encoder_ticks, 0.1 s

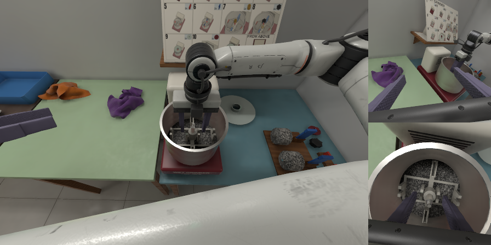R joints 88 32 -92 112 -92 87 91, 395 -96 180, 0 0 -100, -18 -98 0, 68. L joints -19 49 43 125 -65 73 -16, 388 276 345, 51 -79 -34, -66 -62 42, 128. Torso joints 376. Base. Camera 141 -13 594, 56 -11 -82, -19 -98 0
3055,2411,997,3322,998,3043,3079,68,1835,2608,2532,3474,1303,2879,1866,128,376,0,0,2048

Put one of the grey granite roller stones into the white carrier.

3112,2417,1053,3321,1078,3097,3016,68,1835,2608,2532,3473,1303,2880,1866,128,376,0,0,2048
